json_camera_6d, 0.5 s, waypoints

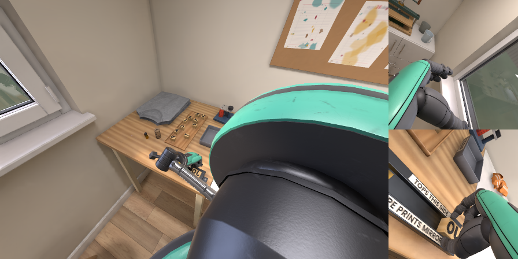R -3 190 640, 27 80 54, 45 -60 66, 23, tips 15 21 124, 15 73 126, 7 44 64, -10 42 57, -22 42 52. L -532 135 -195, -90 -11 42, 36 -72 59, 96, tips 15 12 123, 21 -106 124, 4 -106 125, -13 -107 122, -28 -104 102. Base. Head -52 42. Camera 606, 3 -73 -68
{"right": {"position": [-0.003, 0.190, 0.640], "rotation": [-0.849, -0.064, 0.524, 0.454, -0.597, 0.662], "gripper": 0.023, "thumb": [0.015, 0.021, 0.124], "index": [0.015, 0.073, 0.126], "middle": [0.007, 0.044, 0.064], "ring": [-0.010, 0.042, 0.057], "little": [-0.022, 0.042, 0.052]}, "left": {"position": [-0.532, 0.135, -0.195], "rotation": [-0.246, -0.682, -0.689, 0.362, -0.723, 0.588], "gripper": 0.096, "thumb": [0.015, 0.012, 0.123], "index": [0.021, -0.106, 0.124], "middle": [0.004, -0.106, 0.125], "ring": [-0.013, -0.107, 0.122], "little": [-0.028, -0.104, 0.102]}, "base": [0.000, 0.000, 0.000], "head": [-0.915, 0.729]}

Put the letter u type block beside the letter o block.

{"right": {"position": [-0.002, 0.177, 0.633], "rotation": [-0.850, -0.069, 0.522, 0.454, -0.598, 0.661], "gripper": 0.026, "thumb": [0.015, 0.018, 0.124], "index": [0.015, 0.075, 0.126], "middle": [0.006, 0.043, 0.074], "ring": [-0.010, 0.040, 0.065], "little": [-0.021, 0.040, 0.058]}, "left": {"position": [-0.532, 0.135, -0.195], "rotation": [-0.246, -0.682, -0.689, 0.362, -0.723, 0.588], "gripper": 0.096, "thumb": [0.015, 0.012, 0.123], "index": [0.021, -0.106, 0.124], "middle": [0.004, -0.106, 0.125], "ring": [-0.013, -0.107, 0.122], "little": [-0.028, -0.104, 0.102]}, "base": [0.000, 0.000, 0.000], "head": [-0.914, 0.729]}
